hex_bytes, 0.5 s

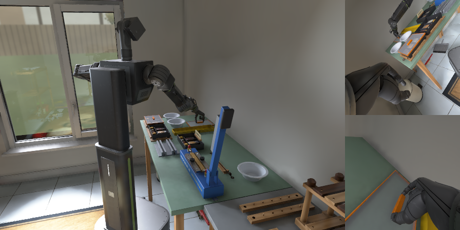R 214 630 1693, 0 100 0, 97 0 25, 29, tips 13 10 105, 12 67 105, 5 36 55, -8 33 49, -18 33 44. L -465 512 1833, 0 100 0, -100 0 2, 5, tips 12 -26 104, 13 -52 106, 5 -36 63, -9 -34 55, -18 -33 50. Base. Camera 652, -1 32 95, 100 2 0

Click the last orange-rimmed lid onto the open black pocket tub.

85D6BC4F5805805608D0F8008008008008008008008008007F48117EF7FE80C7F6800800800800800800EEB800800800800800800800800800800800800800800800800800800
